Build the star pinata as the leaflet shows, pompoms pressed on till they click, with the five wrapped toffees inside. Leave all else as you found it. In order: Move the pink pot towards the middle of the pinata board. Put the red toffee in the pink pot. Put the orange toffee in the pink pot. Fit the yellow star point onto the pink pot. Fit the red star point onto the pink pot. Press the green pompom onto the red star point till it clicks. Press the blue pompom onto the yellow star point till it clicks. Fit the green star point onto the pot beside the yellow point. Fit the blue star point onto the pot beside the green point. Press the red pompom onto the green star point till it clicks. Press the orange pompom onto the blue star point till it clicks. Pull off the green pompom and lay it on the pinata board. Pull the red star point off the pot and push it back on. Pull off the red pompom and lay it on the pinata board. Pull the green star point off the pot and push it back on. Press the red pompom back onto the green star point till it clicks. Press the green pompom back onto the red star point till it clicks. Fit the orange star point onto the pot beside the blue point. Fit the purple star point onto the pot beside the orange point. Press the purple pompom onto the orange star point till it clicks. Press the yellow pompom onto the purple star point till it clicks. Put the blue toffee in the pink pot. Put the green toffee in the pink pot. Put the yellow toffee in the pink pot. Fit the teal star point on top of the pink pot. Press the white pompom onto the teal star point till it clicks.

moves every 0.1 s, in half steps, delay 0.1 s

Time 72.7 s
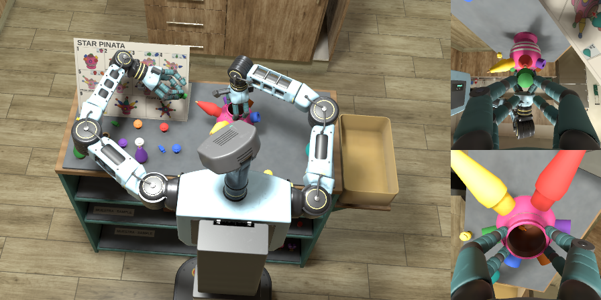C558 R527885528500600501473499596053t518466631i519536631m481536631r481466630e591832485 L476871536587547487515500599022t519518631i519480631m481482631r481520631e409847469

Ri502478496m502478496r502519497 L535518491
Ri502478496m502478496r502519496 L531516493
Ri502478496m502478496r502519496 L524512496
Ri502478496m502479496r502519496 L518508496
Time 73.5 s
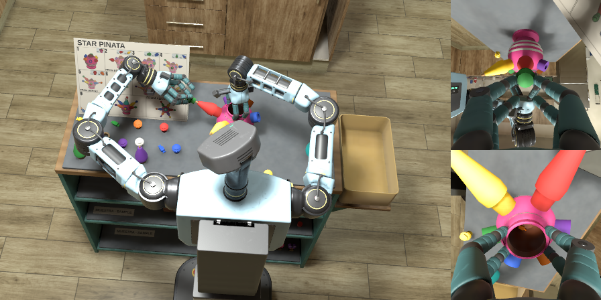C558 R527885528500600501473499596053t518466631i519536631m481536631r481466630e591832485 L483876535588545486515500599023t519519631i519479631m481482631r481520631e410848470

Ri502478496m502479496r502518496 L509504497m500501500
Ri502478496m502479496r502518496 Lt500498499i500502499
Ri502478496m502478496r502518497 Li500503499r500499499
Ri502478496m502478496r502518497
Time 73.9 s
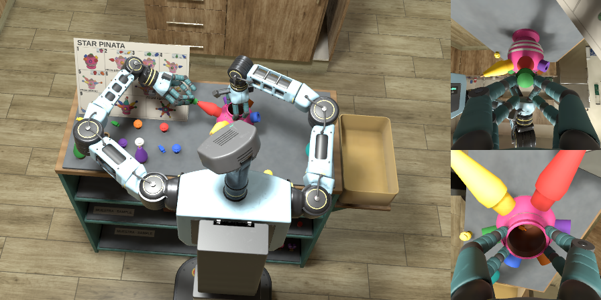C558 R527886528500600501473499596053t518466631i519536631m481536631r481466630e591832485 L484876535588545486515500599023t519519631i519479631m481482631r481519631e410849470

Ri502478496m502479496r502518496 Li500504499m500502499r500498499
Ri502478496m502479496r502519496 Lt500497499i500506499m500504499r500497499
Ri502478496m502478496r502519497 Lt500496499i500507498r500496499
Ri502478496m502478496r502518497 Lm500504499
Ri502478496m502479496r502518496 L504500499m500502499
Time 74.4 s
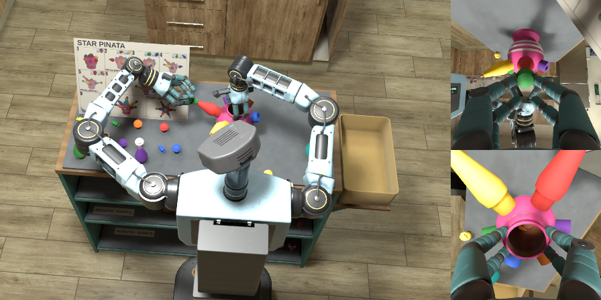C558 R527885528500600501473499596053t518466631i519536631m481536631r481466630e591832485 L484876535588545486515500599022t519518631i519480631m481486630r481516630e410849470

Ri502478496m502479496r502519496 L508502497i500505499r500500501
Ri502478496m502478496r502519497 L514504497t500497499i500504499m500499500r500501500
Ri502478496m502478496r502518497 L515506495t500498500m500497501r500502501
Ri502478496m502479496r502518496 L513504495i500503499r500503500
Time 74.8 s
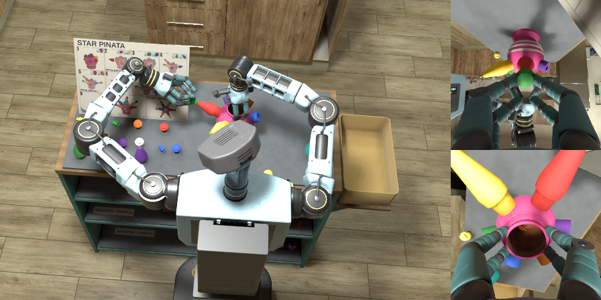C558 R527885528500600501473499596053t518466631i519536631m481536631r481466630e591832485 L486877535588545486515500599022t519518631i519480631m481487629r481515630e410849470

Ri502478496m502479496r502519496
Ri502478496m502478496r502519496 Li500502500
Ri502478496m502478496r502519496
Ri502478496m502479496r502519496 Li500503499r500499500
Ri502478496m502479496r502519496 Li500504499m500501500
Ri502478496m502479496r502519496
Ri502478496m502478496r502519496
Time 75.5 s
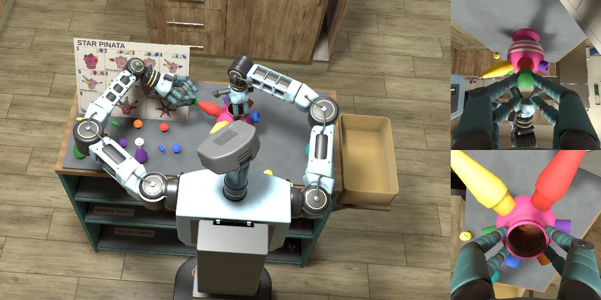C558 R527885528500600501473500596053t518466631i519536631m481536631r481466630e591832485 L486877535588545487515500599022t519518631i519480630m481485630r481517630e410849470

Ri502478496m502478496r502519496
Ri502478496m502479496r502519496 L509502497i500503500m500499500
Ri502478496m502479496r502519496 L511502496i500502500r500501500
Ri502478496m502479496r502519496
Ri502478496m502478496r502519496
Ri502478496m502478496r502519496
Ri502478496m502479496r502519496 Li500503499
Ri502478496m502479496r502519496 Lr500499500
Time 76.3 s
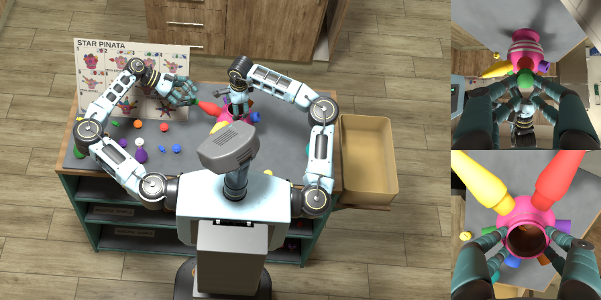C558 R527885528500600501473500596053t518466631i519536631m481536631r481466630e591832485 L486877535588545487515500599022t519518631i519480631m481485630r481518630e410849470

Ri502478496m502478496r502519496
Ri502478496m502478496r502519496 Lt500497499i500504499m500501500
Ri502478496m502479496r502519496 Lr500499500
Ri502478496m502479496r502519496 L508502497
Ri502478496m502478496r502519496 L506502498
Ri502478496m502478496r502519496 Lt500498500i500503500
Ri502478496m502479496r502519496 L503500497r500501500
Ri502478496m502479496r502519496 Lm500499500
Ri502478496m502478496r502519496 L503500497
Ri502478496m502478496r502519496
Ri502478496m502478496r502519496
Ri502478496m502478496r502519496
Ri502478496m502479496r502519496
Ri502478496m502479496r502519496 Li500502499
Ri502478496m502478496r502519496 L504500499t500499500i500501500
Ri502478496m502478496r502519496 Lt500501500i500499500m500499500r500501500
Ri502478496m502478496r502519496 Lt500504500i500497500m500496500r500504500
Ri502478496m502479496r502519496 L501500497t500506500i500495500m500494500r500506500
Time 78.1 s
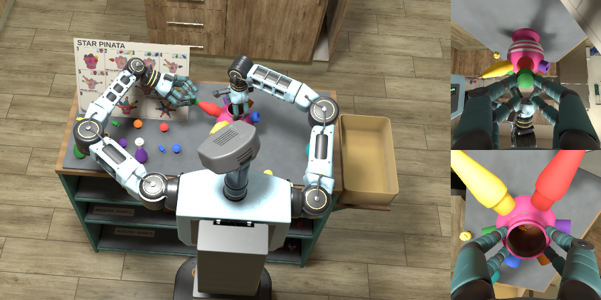C558 R527885528500600501473499596053t518466631i519536631m481536631r481466630e591832485 L486877535588545487515500599023t519519631i519479631m481484630r481517630e410849470

Rt500511498i502478496m502479496r502519496 Lt500512500i500488500m500488501r500510501
Ri502479496m502478496r502519496 L499498498i500489500m500489501r500509501
Ri502479496m502478496r502519496 L494494500t500506500i500495500r500507501
Ri502479496m502478496r502518496 L484488502m500495500
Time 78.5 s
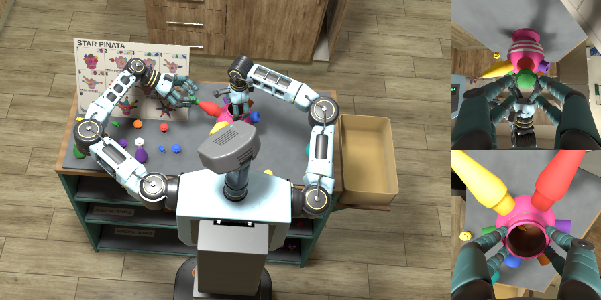C558 R527886528500600501473499596053t519466630i519536631m481536631r481466630e591832485 L486877535588545486515500599043t519529631i519470631m481475631r481526631e410849470

Ri502479496m502479496r502518496 L468482501501502502500t500499500
Ri502479496m502479496r502518496 L457478499500502506500
Ri502479496m502478496r502518497 L457484488503502514500r500501500
Ri502479496m502478496r502518497 L463492475504502522500
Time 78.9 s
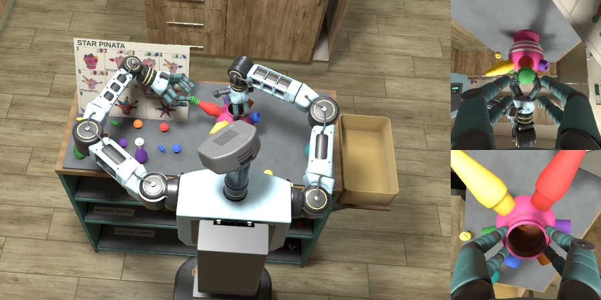C558 R527886528500600501473499596053t519466630i519536631m481536631r481466630e591832485 L482875535588546486516500599045t519530631i519469631m481470631r481529631e410848470

Ri502479496m502478496r502518497 L475504460505502532500
Ri502478496m502478496r502519497 L486512450505502538500
Ri502478496m502478496r502519497 L495518444508504544500
Ri502479496m502478496r502519497 L500520442508504546500e486478473
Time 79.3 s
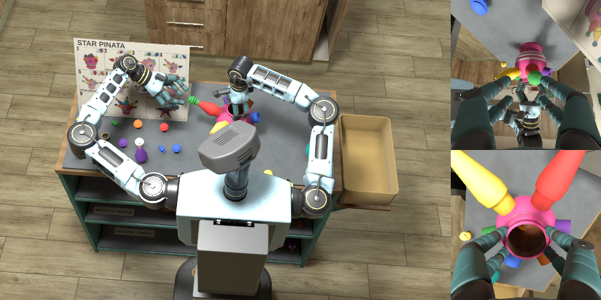C558 R527886528500600501473499596053t519466630i519536631m481536631r481466630e591832485 L476875530580559487516500599044t519530631i519469631m481470631r481530631e407846465

Ri502479496m502479496r502519496 L505524443508504546500e490478478
Ri502479496m502479496r502519496 L507526442506504547500
Ri502479496m502478496r502519496 L507530444506504547500
Ri502479496m502478496r502518496 L508530446509504548500
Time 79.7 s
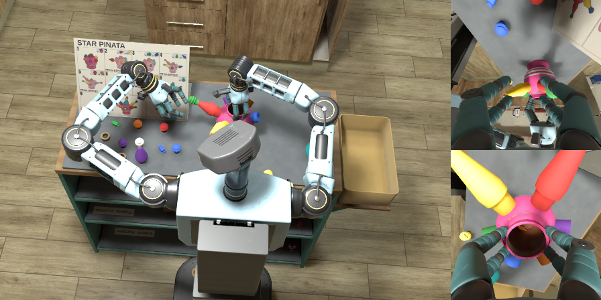C558 R527886528500600501473499596053t519466630i519536631m481536631r481466630e591832485 L476880521561578489518500598044t519530631i519469631m481470631r481530631e404843460

Ri502479496m502479496r502518496 L509536450509504548500
Ri502479496m502479496r502518496 L508538452508504546500
Ri502479496m502479496r502518496 L508544459508504546500
Ri502479496m502478496r502518497 L508548463510504545500
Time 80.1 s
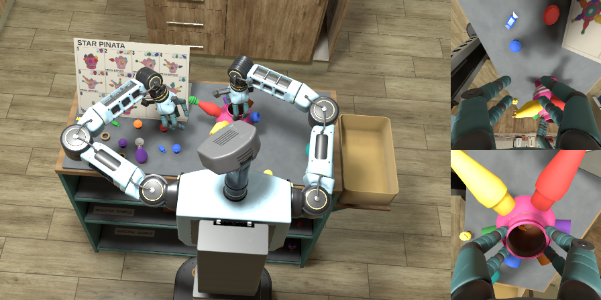C558 R527886528500600501473499596053t519466630i519536631m481536631r481466630e591832485 L476886512538592492520500598044t519530631i519469631m481470631r481530631e404840460

Ri502479496m502478496r502518497 L508550469510504545500
Ri502479496m502479496r502518497 L508552474511504543500e527478533
Ri502479496m502479496r502519497 L506558481509504537500
Ri502479496m502478496r502519497 L505560485506504528500
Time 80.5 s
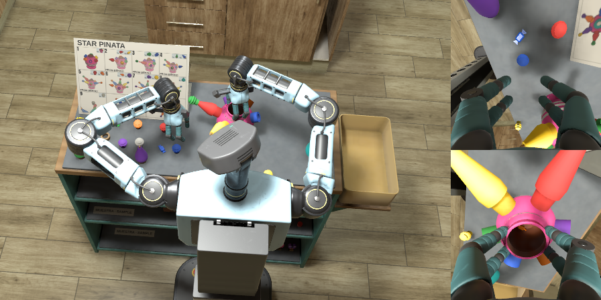C558 R527886528500600501473499596053t519466630i519536631m481536631r481466630e591832485 L477894507513599497522500598044t519530631i519469631m481470631r481530631e407838464

Ri502479497m502478496r502519497 L503554490504502518500
Ri502479496m502478496r502519496 L502540495
Ri502479496m502478496r502519496 L501522497
Ri502478496m502478496r502519496 L501510497
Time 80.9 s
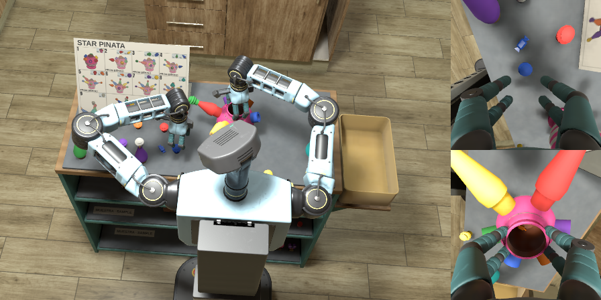C558 R527886528500600501473499596053t519466630i519536631m481536631r481466631e591832485 L477903506500600500523500597044t519530631i519469631m481470631r481530631e411837468

Ri502478496m502479496r502519497
Ri502479496m502479496r502519497
Ri502479496m502478496r502519496
Ri502479496m502478496r502519496
Ri502479496m502478496r502519496 L502504499t500497500i500503500m500504500r500496500
Rt499511499i502479496m502479496r502518496 L504512499
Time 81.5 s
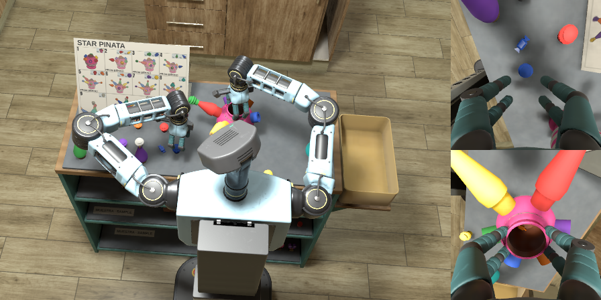C558 R527886528500600501473499596053t519466630i519536631m481536631r481466631e591832485 L477905505500600500523500597044t519530631i519469631m481470631r481530631e411838468

Ri502479496m502479496r502518496 L504526499t500499500i500501500m500501500r500499500
Ri502479496m502479496r502518496 L503540497m500499500r500501500
Ri502478496m502479496r502518497 L503548497r500502500
Ri502478496m502479496r502518497 L501546497
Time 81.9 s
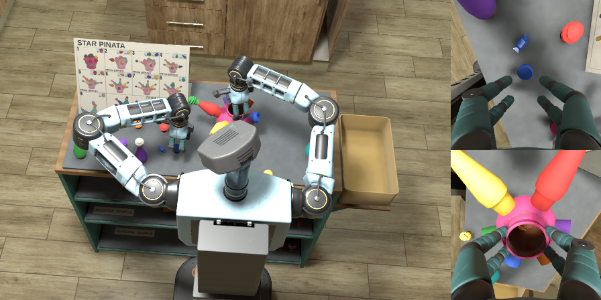C558 R527886528500600501473499596053t518466630i519536631m481536631r481466630e591832485 L477909505500600500523500597041t519528631i519471631m481472631r481528631e411839469

Ri502478496m502479496r502518497 L501536497
Ri502478496m502478496r502519497 L502524499500502500500
Ri502478496m502478496r502519497 L501514497
Ri502478496m502479496r502519496 L502508499
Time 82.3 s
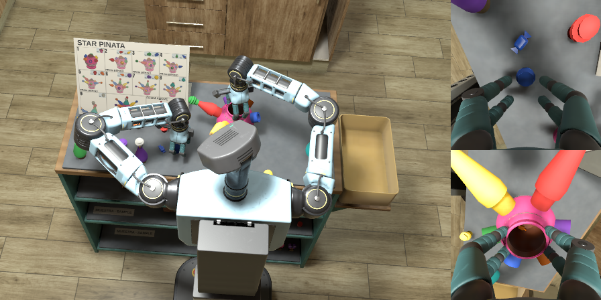C558 R527885528500600501473499596053t518466631i519536631m481536631r481466631e591832485 L477915505500600500524500597041t519528631i519471631m481471631r481529631e412841470

Ri502478496m502479496r502519496
Ri502478496m502478496r502519496
Ri502478496m502478496r502519496
Ri502478496m502479496r502519496
Ri502478496m502479496r502519496 Lt500495500i500506500m500506500r500494500
Ri502478496m502479496r502519496 Li500511500m500510500r500490500
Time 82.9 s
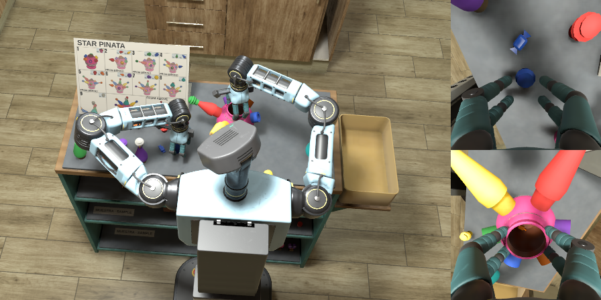C558 R527886528500600501473499596053t518466631i519536631m481536631r481466630e591832485 L477916505500600500524500597041t519528631i519471631m481471631r481529631e412842471

Ri502478496m502479496r502519496 L501500497t500494500i500510500m500505500r500495500
Ri502478496m502478496r502519496 Lt500494500i500505500m500505500r500495500
Ri502478496m502478496r502519496 Lt500498500m500501500r500498500
Ri502478496m502479496r502519496 Lt500495498i500506498m500508498r500492498
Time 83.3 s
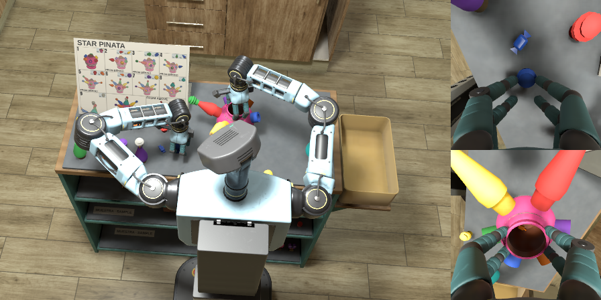C558 R527886528500600501473499596053t518466631i519536631m481536631r481466630e591832485 L477916505500600500524500597025t519521631i519480631m481479631r481521631e412842471

Ri502478496m502479496r502519496 L502500499t500491496i500514495m500515495r500485495
Ri502478496m502479496r502519496 Lt500489496i500518494m500518494r500482494
R502508495i502478496m502479496r502519496 L502498499i500516494m500512495r500488495
R502500495i502478496m502478496r502519496 L502490499t500492498i500514495m500505498r500495498
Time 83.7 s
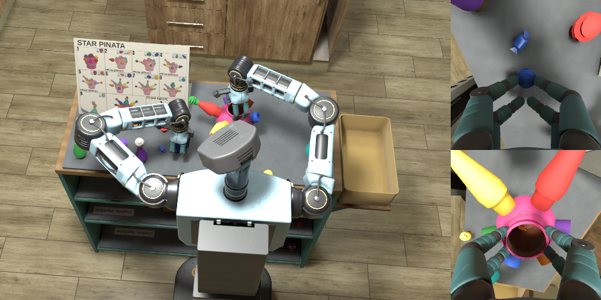C558 R527886528500600501473499596053t518466631i519536631m481536631r481466630e591832485 L477916505500600500524500597019t519519630i519483630m481493627r481507627e412842471

R502490495i502479496m502479496r502518496 L500476500t500493499i500511497m500500501r500500501
R502486495i502478496m502479496r502518496 L499456504498498494500t500495499i500508497m500498501r500503501e491484486
R502482495i502478496m502478496r502519497 L497436510497498486500t500497499i500506498m500496502r500504502
R502484495500512500500i502479496m502478496r502519496 L494428517495496474500t500498500i500503499m500494502r500506502
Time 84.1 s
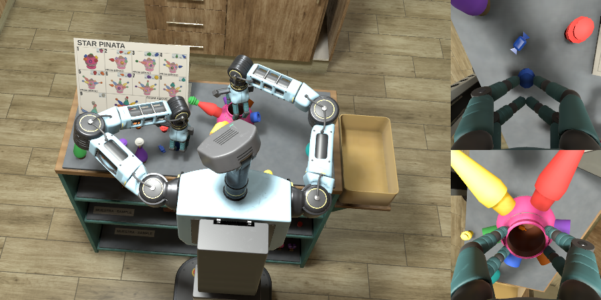C558 R527885528500600500473500596053t518466631i519535631m481536631r481466631e591832485 L477912506502600499523500597018t519518630i519484630m481492627r481508628e411841470

R501488497501528502500i502479496m502478496r502519496 L488428526491496465500t500499500i500502500m500494502r500506502
R501492497501552502500i502480496m502479496r502520496 L484434533489496459500t499500500i500501500m500494502r500506502
R500494500500572500500i502480496m502479496r502520496 L484436538490496455500i500499500
R501494497500586500500i502480496m502479496r502520496 L483438540492496454500m500496501r500503501
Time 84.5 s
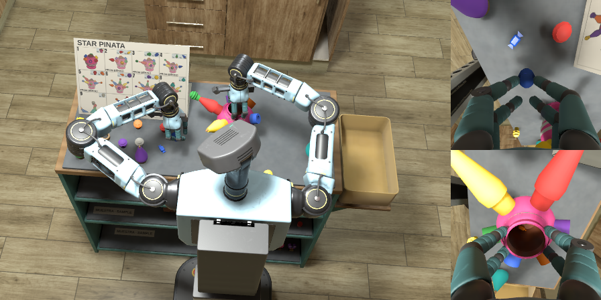C558 R527884527500600500491500600053t518465631i519535631m481535631r481465631e591831484 L475900511521598495522501598019t519519631i519483631m481486630r481514630e407841464

R503496497500594500500i502480496m502479496r502520496e494486496 L483440540492496454500t500499500i500501500m500499501r500501501
R502494495503594501500i502480496m502479496r502520496 L483442542492496454500t501498500i500504499m500501500r500499500
R503496497500592500500i502480496m502479496r502520496 L483442542492496454500i500505499m500503500r500497500
R501494497501576502500i502480496m502479496r502520496 L484444544492496454500
